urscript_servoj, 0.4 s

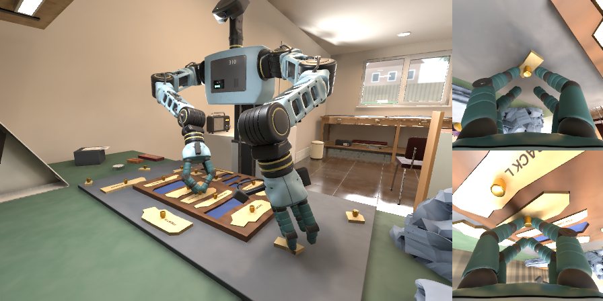R joints 74 -7 -110 65 68 -41 -59, 476 181 56, 26 40 -88, -82 57 2, 7, tips 18 -11 130, 19 12 131, -19 6 128, -19 -6 128. L joints 63 46 -80 51 -112 84 -132, 504 470 45, -21 25 -95, -77 -64 0, 21, tips 19 19 131, 19 -19 131, -19 -18 131, -19 18 131. Torso joints 765. Base. Camera 866 580 281, -77 -60 -20, -62 79 0
servoj([1.2983, -0.1284, -1.9268, 1.1429, 1.1894, -0.7169, -1.0295]) # right
rq_move(238) # right
set_thumb([0.018, -0.011, 0.130]) # right
set_index([0.019, 0.012, 0.131]) # right
set_middle([-0.019, 0.006, 0.128]) # right
set_ring([-0.019, -0.006, 0.128]) # right
servoj([1.0971, 0.7974, -1.4045, 0.8948, -1.9543, 1.4679, -2.3036]) # left
rq_move(206) # left
set_thumb([0.019, 0.019, 0.131]) # left
set_index([0.019, -0.019, 0.131]) # left
set_middle([-0.019, -0.018, 0.131]) # left
set_ring([-0.019, 0.018, 0.131]) # left
set_torso([0.765])
set_base([0.000, 0.000, 0.0000])

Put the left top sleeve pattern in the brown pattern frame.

servoj([1.2952, -0.1260, -1.9280, 1.1427, 1.1871, -0.7144, -1.0304]) # right
rq_move(255) # right
set_thumb([0.018, -0.006, 0.128]) # right
set_index([0.019, 0.004, 0.128]) # right
set_middle([-0.019, 0.002, 0.126]) # right
set_ring([-0.019, -0.001, 0.126]) # right
servoj([1.0972, 0.7958, -1.4048, 0.8938, -1.9549, 1.4670, -2.3031]) # left
rq_move(217) # left
set_thumb([0.019, 0.015, 0.131]) # left
set_index([0.019, -0.015, 0.131]) # left
set_middle([-0.019, -0.014, 0.131]) # left
set_ring([-0.019, 0.013, 0.131]) # left
